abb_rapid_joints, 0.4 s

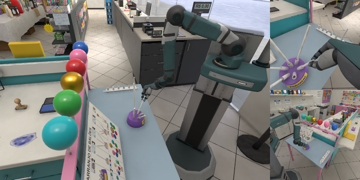R joints 66 62 127 -51 59, 276 -390 0, 59 -5 -81, -34 -92 -19, 0, tips 15 37 125, 16 56 126, 6 44 69. Torso joints 829. Base. Camera 978 -18 673, -67 -43 -60, -55 83 3
MoveAbsJ [65.8,62.4,127.4,-50.7,59.1], vmax, fine, tool0;
g_MoveTo 0.0;
Set_thumb [15.2,37.4,124.6];
Set_index [15.9,56.3,125.9];
Set_middle [6.3,43.9,69.3];
Set_torso [829.4];
Set_base [0.0,0.0,0.0];

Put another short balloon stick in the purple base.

MoveAbsJ [65.6,62.8,127.0,-50.7,59.3], vmax, fine, tool0;
g_MoveTo 0.4;
Set_thumb [15.3,38.5,124.6];
Set_index [15.9,55.3,125.9];
Set_middle [6.3,43.9,68.3];
